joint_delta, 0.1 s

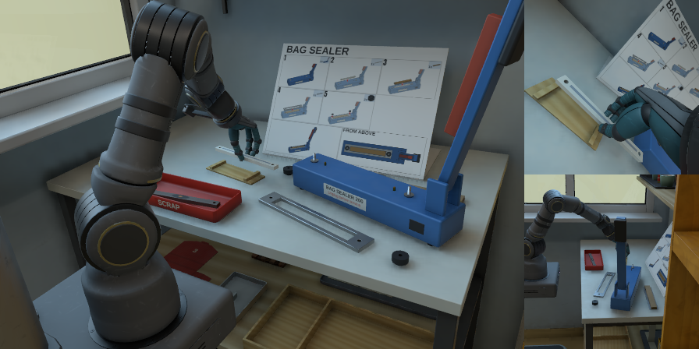R joints 32 24 57 111 -68 39 77, 522 104 63, 0 0 -100, 98 -19 0, 11, tips 13 27 104, 18 51 105, 3 51 105. Torso joints 436. Base. Camera -280 -479 484, 75 50 -43, 53 -85 -7

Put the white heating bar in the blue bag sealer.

R717403597560637427345489t501513496i499492497m500495498 B500500500
